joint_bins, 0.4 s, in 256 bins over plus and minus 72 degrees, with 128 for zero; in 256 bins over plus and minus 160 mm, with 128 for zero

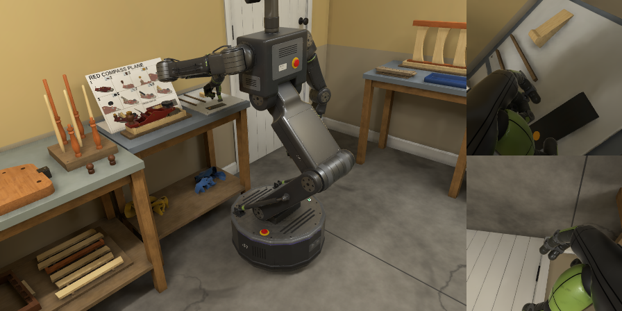R joints -11 26 -69 50 -69 -63 -11, 181 -362 434, 81 -59 4, 15 14 -98, 70, tips 15 5 124, 24 89 125, 6 90 126, -10 40 66, -22 39 60. L joints 80 29 -103 126 36 -85 97, 394 42 801, -1 1 -100, -99 12 1, 32, tips 16 -14 108, 16 -79 109, 6 -44 74, -10 -40 66, -22 -39 60. Torso joints 343. Base. Camera -1033 1173 1443, 67 -57 -48, -68 -73 -7

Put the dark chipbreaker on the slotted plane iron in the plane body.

128 128 128 128 128 128 128 185 128 128 128 128 128 128 128 128 128 128 128 128 128 128 128 124 127 126 125 123 129 129 86 128 128 128 128 128 128 128 128 128 128 128 128 128 128 128 128 128 128 128
